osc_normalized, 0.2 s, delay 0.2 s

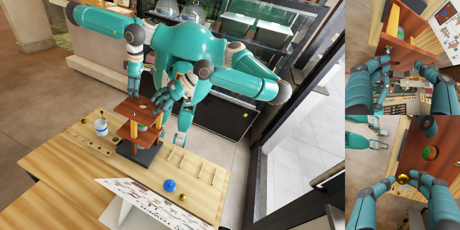R 376 -151 332, 0 0 -100, 98 19 0, 28, tips 0 -23 146, 12 22 146, -12 22 147. L 434 -38 334, 21 -62 -76, 95 31 0, 51, tips 0 34 145, 12 -34 147, -12 -33 147. Base. Camera 923 95 751, -74 -9 -67, -25 96 15

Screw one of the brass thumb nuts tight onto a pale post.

[0.002, -0.004, -0.005, 0.001, -0.001, 0.639, 0.55, 0.000, 0.000, 0.000, 0.000, 0.000, 0.000, 0.000, 0.000, 0.000, 0.000, 0.000, 0.000, 0.000, 0.000, 0.000, 0.18, 0.000, 0.000, 0.000, 0.000, 0.000, 0.000, 0.000, 0.000, 0.000, 0.000, 0.000, 0.000]
